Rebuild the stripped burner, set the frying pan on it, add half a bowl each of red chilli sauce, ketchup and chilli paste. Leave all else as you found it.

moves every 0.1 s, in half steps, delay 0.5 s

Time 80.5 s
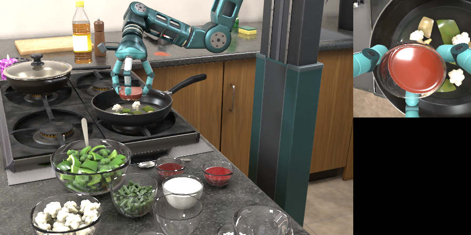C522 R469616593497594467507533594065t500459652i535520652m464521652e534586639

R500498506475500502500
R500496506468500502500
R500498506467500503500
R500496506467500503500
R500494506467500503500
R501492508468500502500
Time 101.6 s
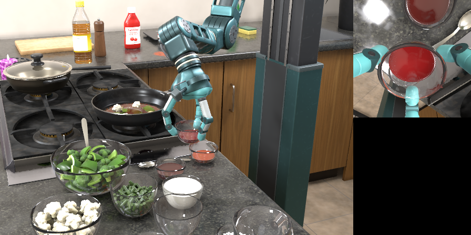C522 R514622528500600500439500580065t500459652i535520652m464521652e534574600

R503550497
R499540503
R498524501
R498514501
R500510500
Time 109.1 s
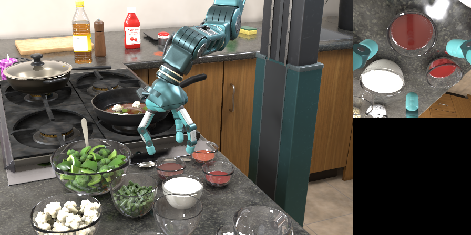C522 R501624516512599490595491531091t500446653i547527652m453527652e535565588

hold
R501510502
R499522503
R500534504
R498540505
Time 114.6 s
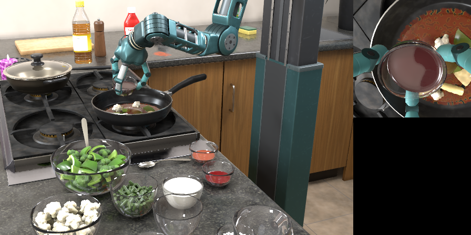C522 R463617609476594524567534434067t500459652i536521652m464521652e537585625

R505496496526500526500
R506494493526500528500
R506492493528500527500
R506492493528500526500
R506492493525500524500
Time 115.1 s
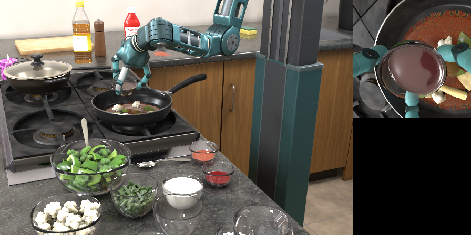C522 R463616609469590531564544437067t500459652i536521652m464521652e539585625

R505494496515500516500
R502498499
hold
hold
hold
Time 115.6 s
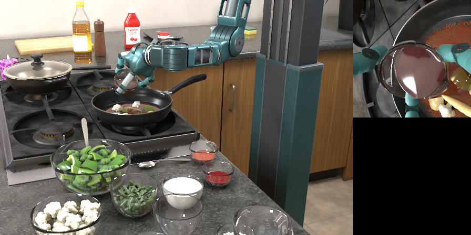C522 R464614608449569551549572452067t500459652i536521652m464521652e542585623

hold
hold
hold
hold
hold
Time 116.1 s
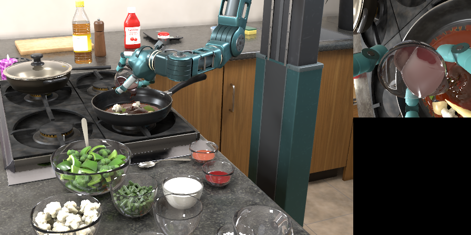C522 R464613607444562555544579457067t500459652i536521652m464521652e542585622

hold
hold
hold
hold
hold
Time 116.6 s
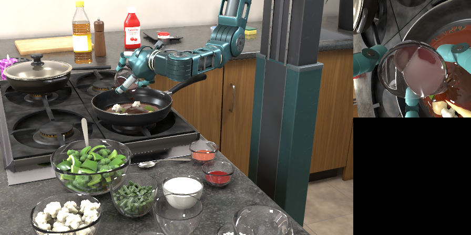C522 R464613607444562555544578457067t500459652i536521652m464521652e542585622

R500500500497500499500
R497502503489500489500
R494506507481500480500
R494506507474500474500
R494506507472500473500
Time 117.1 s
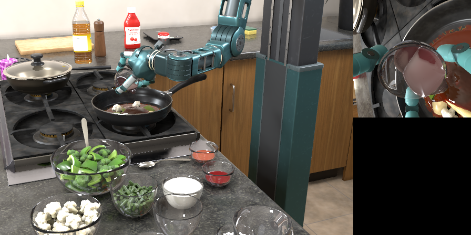C522 R464613607444562555544578457067t500459652i536521652m464521652e542585622

R494504507472500474500
R495504504474500474500
R496502501478498477500
R496500501479500480500
R497498503482500483500
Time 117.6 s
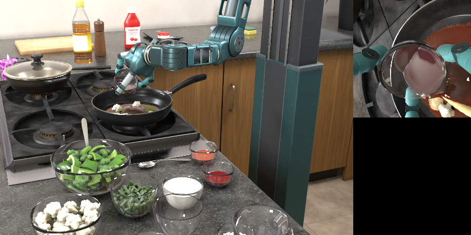C522 R464615608453575547553566448067t500459652i536521652m464521652e542586623

R499494503485500484500
R499492503481500480500
R499490503475500476500
R496488501474500472500
R499488496474498474500
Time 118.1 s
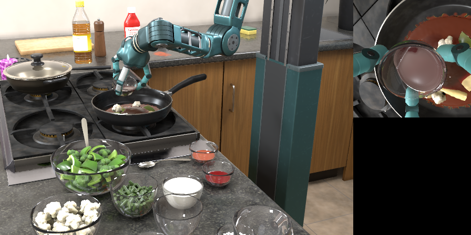C522 R463617608472592527566540436067t500459652i536521652m464521652e538585625

R506482467482488481500
R518480437492474490500
R525480412499466496500
R529486402500462500500
R530494399500460500500
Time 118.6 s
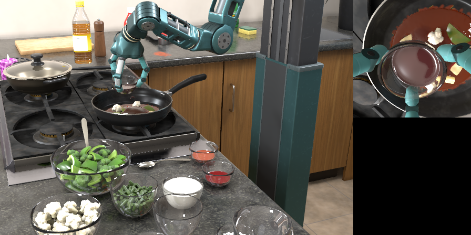C522 R463615609491599509571512431067t500459652i536521652m464521652e532584626

R532502403500460500500
R532506403498460501500
R535510404497460499500
R535516406497460499500
R537520405498460501500
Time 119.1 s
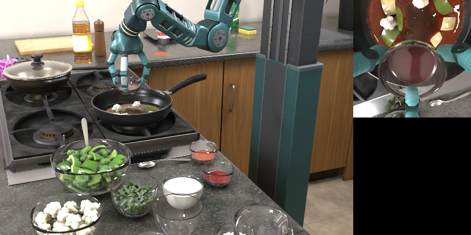C522 R468611591500600500586500449067t500459652i536521652m464521652e529581620

R537524405500460500500
R538526407500460500500
R539526409498462501500
R541528410497462499500
R541528410497462499500
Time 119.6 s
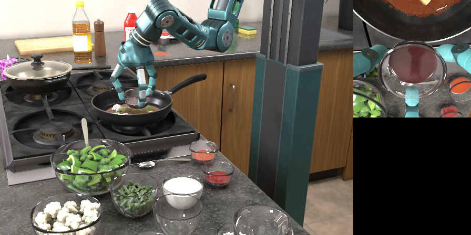C522 R477613566500600500599500483067t500459652i536521652m464521652e532579611

R544528411498462501500
R545528413498462501500
R545530419498464501500
R532536442498474501500
R518542465497484499500
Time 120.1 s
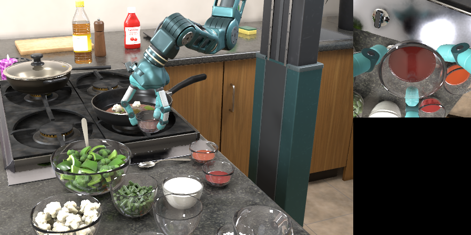C522 R487620541500600501598500520067t500459652i536521652m464521652e535575601

R507548486
R501548497498498501500
R498540501
R498526501
R500514500
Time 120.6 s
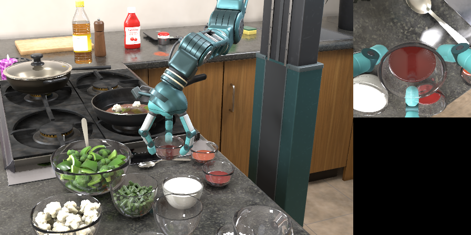C522 R499629520500600501587500549067t500459652i536521652m464521652e537568590

R500508500
hold
hold
hold
hold
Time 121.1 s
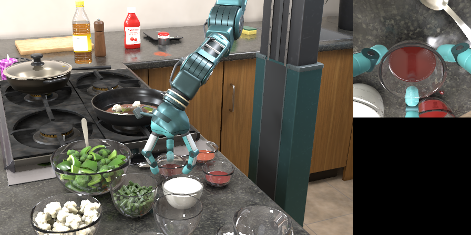C522 R499640518500600500585500552067t500459652i536521652m464521652e537565587

hold
hold
hold
hold
hold
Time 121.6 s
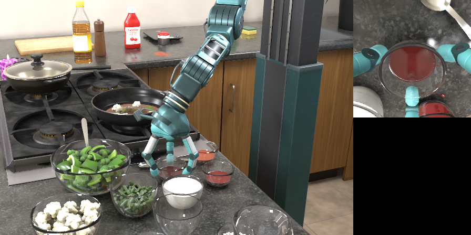C522 R499641518500600500585500552067t500459652i536521652m464521652e537564587

Rt500513497i484491496m516491496
Rt500506499i493496499m507496499
Rt500499500i501500500m500500501
R500498500m499500500
R500494500t500499500i501501500m499501500
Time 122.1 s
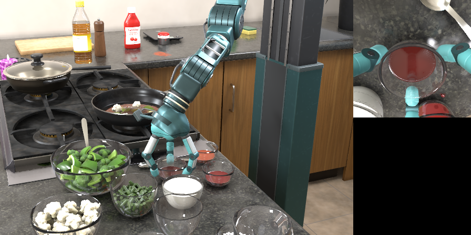C522 R499641518500600500585500552067t500459652i536521652m464521652e537564587

R500492500t500498500i501501500m498501499
R501492502t500496500i503502500m497502500
R501490502t500490500i508505500m492504500
R500482500
R500470500
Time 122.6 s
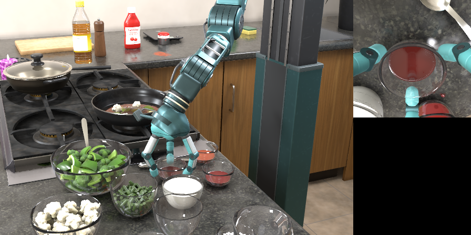C522 R499641518500600500585500552071t500457652i538522652m462522653e537564587

R501458502
R501448504
R506440515
R515436526
R521436535
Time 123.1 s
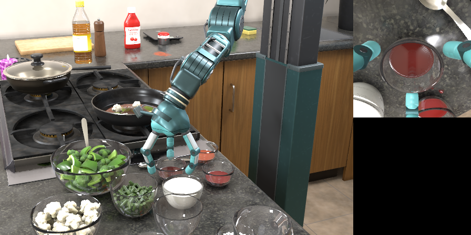C522 R499638518500600500585500552087t500448652i544526652m455526653e537565588

R521438537
R517450532
R512464523
R506480510
hold
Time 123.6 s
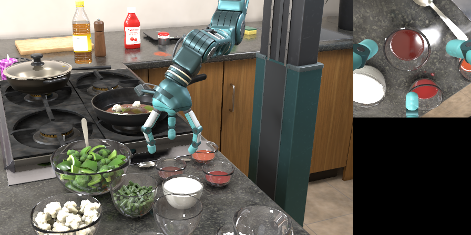C522 R501624521500600499585501552091t500446652i546527652m454527652e539570592

hold
hold
hold
hold
hold
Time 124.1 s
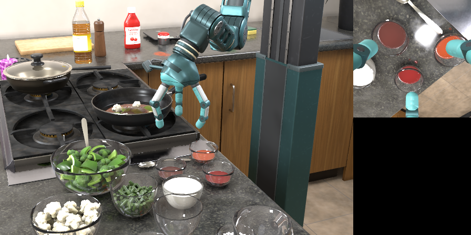C522 R505612528500600499585501552091t500446652i546527652m454527652e541574597

hold
hold
hold
hold
hold
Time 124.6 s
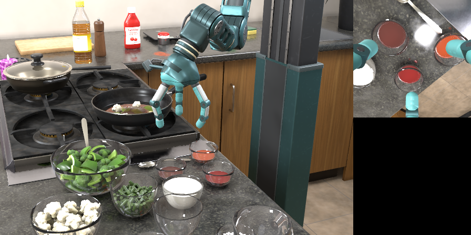C522 R505612528500600500585500552091t500446652i546527652m454527652e541574597

hold
hold
hold
hold
hold
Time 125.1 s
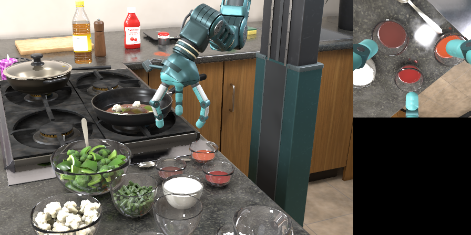C522 R505612528500600500585500552091t500446652i546527652m454527652e541574597

hold
hold
hold
hold
hold
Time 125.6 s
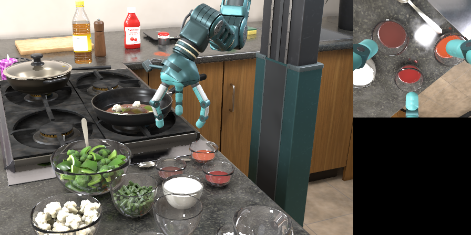C522 R505612528500600500585500552091t500446652i546527652m454527652e541574597

done
